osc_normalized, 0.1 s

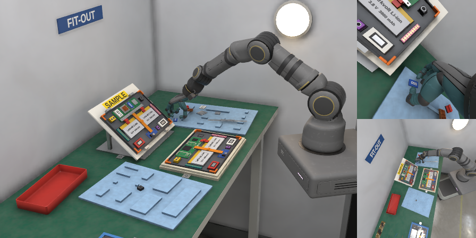R 489 -399 20, 4 6 -100, 80 -60 0, 15, tips 14 20 90, 14 59 92, 5 37 62. Base. Camera 716 1253 764, -13 -90 -41, -99 15 -3

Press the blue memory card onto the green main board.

[0.001, -0.004, -0.001, 0.000, 0.000, 0.000, 0.62, 0.000, 0.000, 0.000, 0.000, 0.000, 0.000, 0.000, 0.000, 0.000, 0.000, 0.000, 0.000]
